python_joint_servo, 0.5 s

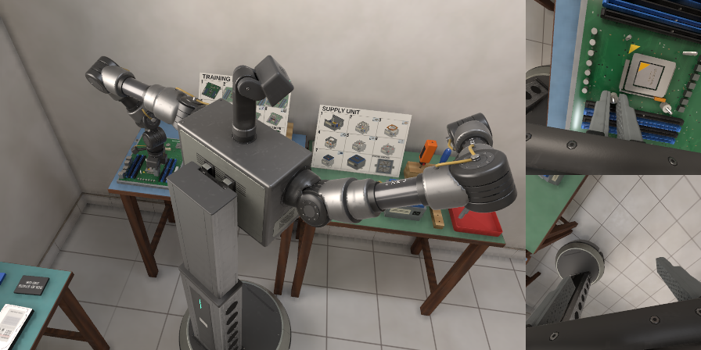R joints -15 130 15 114 -69 33 131, 400 -490 1266, 0 0 -100, 0 -100 0, 110. L joints 62 104 -133 125 -26 -32 37, 68 549 891, -6 9 -99, 82 57 0, 10. Torso joints 876. Base. Camera -523 -547 2129, 53 44 -73, 67 -74 4
right.servo_j([-0.258, 2.267, 0.255, 1.988, -1.197, 0.577, 2.282])
right.gripper.move(0.110)
left.servo_j([1.085, 1.808, -2.326, 2.182, -0.454, -0.553, 0.644])
left.gripper.move(0.010)
torso.move(0.876)
base.move(0.000, 0.000, 0.000)

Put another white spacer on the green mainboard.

right.servo_j([-0.258, 2.268, 0.256, 1.988, -1.197, 0.578, 2.283])
left.servo_j([1.029, 1.780, -2.309, 2.169, -0.409, -0.551, 0.646])
left.gripper.move(0.008)
